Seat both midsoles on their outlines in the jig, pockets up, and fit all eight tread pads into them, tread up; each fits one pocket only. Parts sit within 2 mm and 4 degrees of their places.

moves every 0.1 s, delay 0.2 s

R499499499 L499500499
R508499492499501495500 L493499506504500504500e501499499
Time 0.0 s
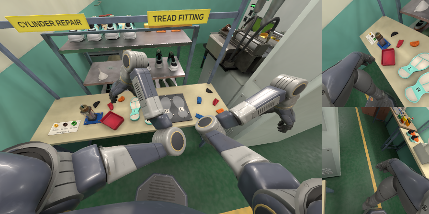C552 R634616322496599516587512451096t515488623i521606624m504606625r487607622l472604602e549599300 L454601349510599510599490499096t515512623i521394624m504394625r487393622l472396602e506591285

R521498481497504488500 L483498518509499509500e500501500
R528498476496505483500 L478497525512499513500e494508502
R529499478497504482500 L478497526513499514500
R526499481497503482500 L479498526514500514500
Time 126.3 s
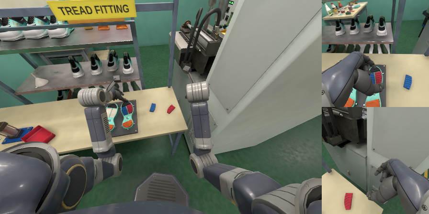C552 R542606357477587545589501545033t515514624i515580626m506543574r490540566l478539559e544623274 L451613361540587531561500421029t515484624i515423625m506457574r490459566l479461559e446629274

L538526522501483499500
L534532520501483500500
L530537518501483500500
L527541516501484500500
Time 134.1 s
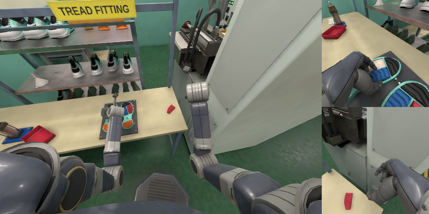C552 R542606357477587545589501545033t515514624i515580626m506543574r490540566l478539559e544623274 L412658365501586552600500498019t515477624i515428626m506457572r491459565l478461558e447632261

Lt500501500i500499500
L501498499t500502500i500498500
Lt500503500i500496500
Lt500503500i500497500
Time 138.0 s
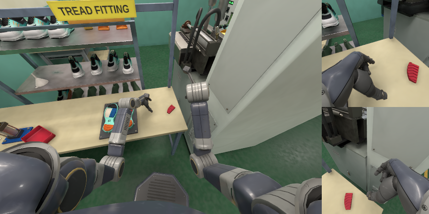C552 R542606357477587545589501545033t515514624i515580626m506543574r490540566l478539559e544623274 L483650375552586505509500400062t515505624i515401626m506457574r491459566l478461559e446629272

L530504505500518500500
L531505504500518500500
L531505504500518500500
L531506504500518499500
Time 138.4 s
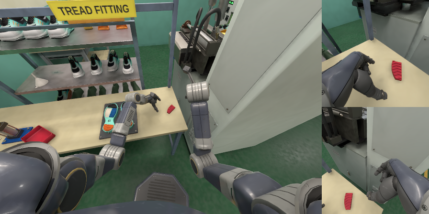C552 R542606357477587545589501545033t515514624i515580626m506543574r490540566l478539559e544623274 L498652377550586488478500403062t515505624i515401626m506457574r491459566l478461559e446624285

L530508505500518499500
L529509505501518500500
L524510504501518500500
L517509502500516500500
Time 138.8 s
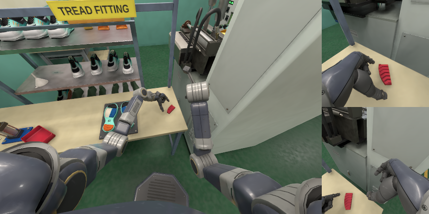C552 R542606357477587545589501545033t515514624i515580626m506543574r490540566l478539559e544623274 L512656379546585474451499413062t515505624i515401626m506457574r491459566l478461559e450616298

L509505500500510500500
hold
hold
hold
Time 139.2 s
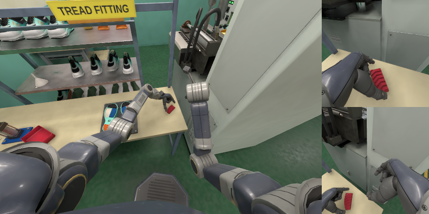C552 R542606356477587545589501545033t515514624i515580626m506543574r490540566l478539559e543623273 L518659379540585466435500424062t515505624i515401626m506457574r491459566l478461559e454609305

hold
hold
L500509497
L501519496
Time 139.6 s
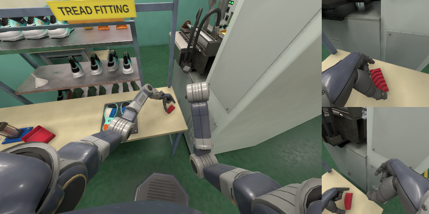C552 R542606357477587545589501545033t515514624i515580626m506543574r490540566l478539559e543623274 L518659379540585466435500424062t515505624i515401626m506457574r491459566l478461559e454609305

L501519496
L500512498
L500506499
hold
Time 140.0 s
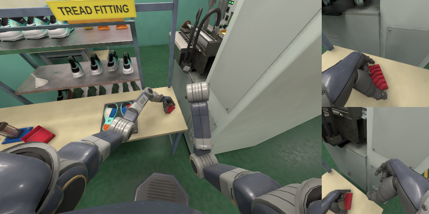C552 R542606357477587545589501545033t515514624i515580626m506543574r490540566l478539559e543623273 L518666378540585466435500424062t515505624i515401626m506457574r491459566l478461559e456608305

Lt499496501
Lt499491502i500505501m500500497r500500498l501500498
Lt499489502i500506502r500500497
L500499498t499492501i500503501m500500497l501499497
L500498498t499496500i499500500m500500497r499500497
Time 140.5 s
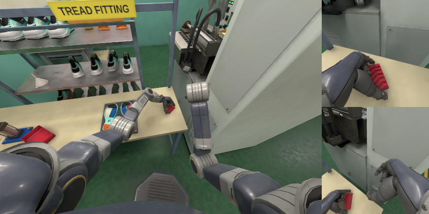C552 R542606357477587545589501545033t515514624i515580626m506543574r490540566l478539559e544623274 L518667379540585466435500424061t516505625i515402626m506457574r491459565l479461559e456608306

L500498498t499503499i500495498m500500497l500500498
Lm500500499r500500499l500500499
Lt499502499m500500501r500500501l500500501
L499499498500500499500m500500502r500500502l500500502
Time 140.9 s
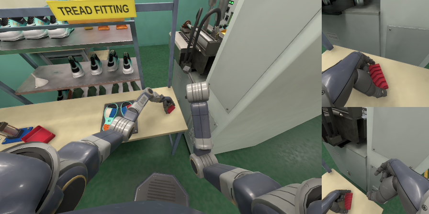C552 R542606357477587544589501545033t515514624i515580626m506543574r490540566l478539559e543623273 L518666379540585466435499424057t516501625i515403626m506457569r490459561l479460555e456608305

Lt500497500i500497499m500500505r500500505l500501504
L500499499t500495500i500499499
Lt500494500i500498499
Lt500498500i500495498
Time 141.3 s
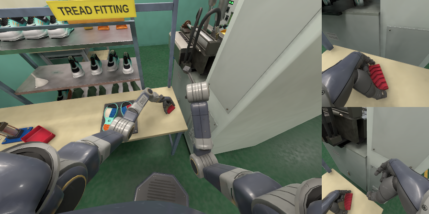C552 R542606357477587545589501545033t515514624i515580626m506543574r490540566l478539559e543623274 L518666379540585466435500424056t515501624i515405627m506457573r490460565l478461559e456608305

Lm500500499r500500499l500500499
Li500496499m500500498r500500498
Lt500498500i500498499l501499498
Lt500497500i500498499r500500498
Lm500500499
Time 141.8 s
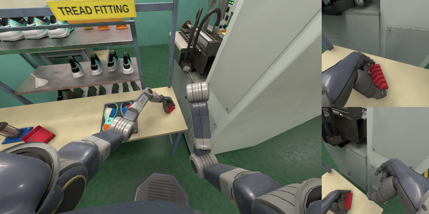C552 R542606357477587545589501545033t515514624i515580626m506543574r490540566l478539559e543623274 L518666379540585466435500424055t515500624i515404627m506457573r490460565l478461559e456608306

hold
hold
L499488498
L496478498
